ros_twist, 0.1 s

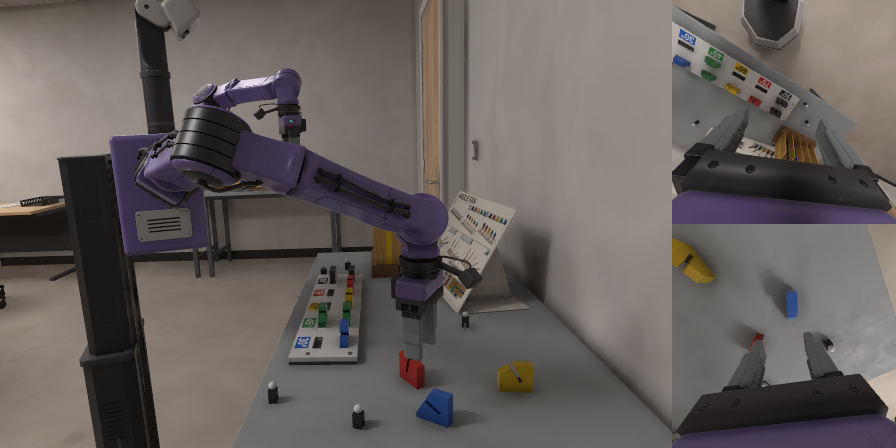R 453 -512 121, -1 1 -100, -73 -68 0, 54. L 386 175 408, 0 0 -100, 0 100 0, 94. Base. Camera 130 -1172 472, 27 94 -19, 96 -28 -5

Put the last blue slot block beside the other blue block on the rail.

right_twist: {linear: {x: 0.010, y: -0.057, z: -0.096}, angular: {x: -0.04, y: -0.01, z: -0.14}}
right_gripper: {position: 0.054}
left_twist: {linear: {x: 0.000, y: 0.000, z: 0.000}, angular: {x: 0.00, y: 0.00, z: 0.00}}
left_gripper: {position: 0.094}
cmd_vel: {linear: {x: 0.000, y: 0.000}, angular: {z: 0.00}}
